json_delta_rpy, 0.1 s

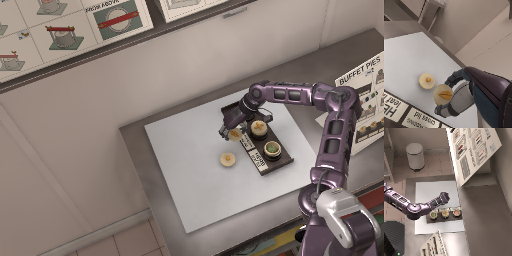R 302 -523 97, 0 -1 -100, 91 42 -1, 47, tips 13 8 105, 19 67 106, 6 68 106, -8 34 51, -18 33 46. Base. Camera 239 305 1374, 14 -55 -83, -99 -12 -9

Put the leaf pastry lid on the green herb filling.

{"arm": {"position": {"x": -21.4, "y": 3.8, "z": 1.3}, "rotation": {"roll": 0.4, "pitch": -0.3, "yaw": -4.1}, "grip": 0.40}}
